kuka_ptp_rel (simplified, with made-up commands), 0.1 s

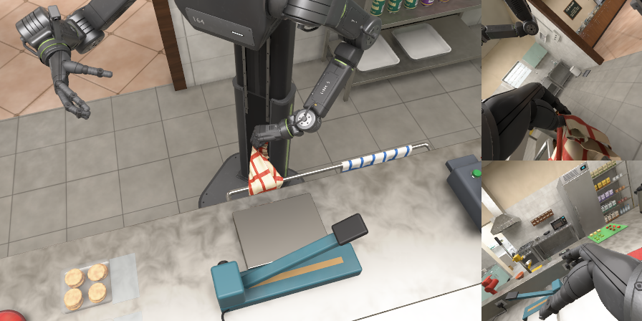R joints 37 39 -18 119 86 -62 61, 475 -70 1342, -23 91 -35, 97 24 -3, 81, tips 13 -10 103, 18 89 104, 3 90 105, -11 90 102, -24 88 86. L joints -53 14 -6 106 -85 40 54, 134 101 865, 30 -31 -90, -37 84 -41, 0, tips 9 -34 105, 19 -41 105, 6 -38 53, -9 -36 47, -19 -35 42. Torso joints 930. Camera 813 499 1918, -47 -32 -82, -50 86 -5

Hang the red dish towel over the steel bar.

R: PTP_REL {A1 -0.13, A2 0.01, A3 0.02, A4 0.01, A5 0.00, A6 0.06, A7 -0.10}
L: PTP_REL {A1 2.10, A2 -0.41, A3 -1.17, A4 -4.70, A5 3.24, A6 -1.06, A7 -4.70}
